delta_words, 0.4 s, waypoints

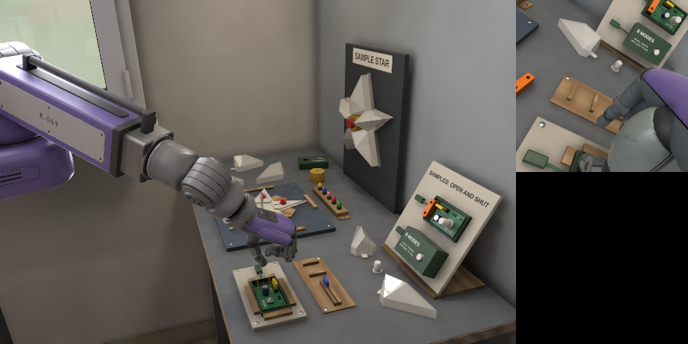R 6 475 709, 0 99 14, 99 -2 15, 16, tips 15 23 122, 15 72 123, 6 36 87, -9 31 78, -19 32 70. Base. Camera 542, -2 38 92, 100 6 0

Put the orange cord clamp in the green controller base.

R right 23 down 6 away 85 tipaway 27 cw 4 tipleft 4 open 9t500493500i500506500m500500500r500500500l500500500 B500500500
